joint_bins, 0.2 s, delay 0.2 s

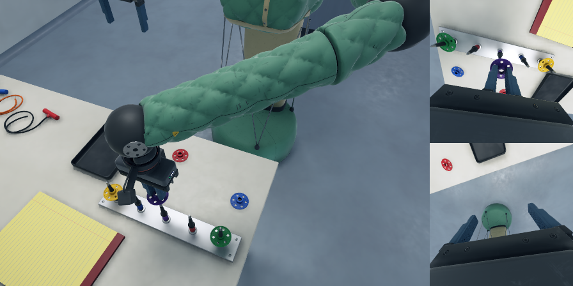R joints 88 55 -72 127 -82 104 -108, 602 -222 298, 0 0 -100, 0 -100 0, 110. L joints 98 22 -107 71 101 -78 50, 955 78 139, 0 0 -100, 6 -100 0, 17. Torso joints 589. Camera 1162 345 695, -55 -30 -78, -45 89 -3

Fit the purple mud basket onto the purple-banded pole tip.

128 128 128 128 128 128 128 255 128 128 128 128 128 128 128 0 128
